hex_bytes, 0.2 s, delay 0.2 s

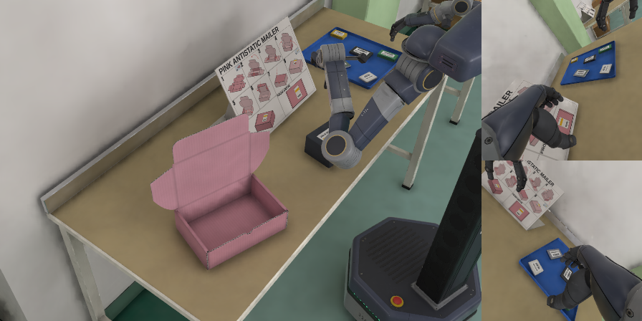R 610 1069 1740, -20 98 7, -91 -21 35, 75, tips 15 2 124, 21 91 125, 4 92 125, -12 93 122, -28 92 108. L 294 1068 1526, 0 98 21, -2 21 -98, 75, tips 15 -2 125, 21 -92 126, 4 -91 125, -13 -93 122, -28 -94 107. Base. Camera 1241, 0 69 72, 100 -1 0

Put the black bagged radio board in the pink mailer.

7FB7FD8018008008003758008008008008008008008008008008008008008008008077FC7FF8008008003968008008008008008008008008008008008008008008009926A47EB
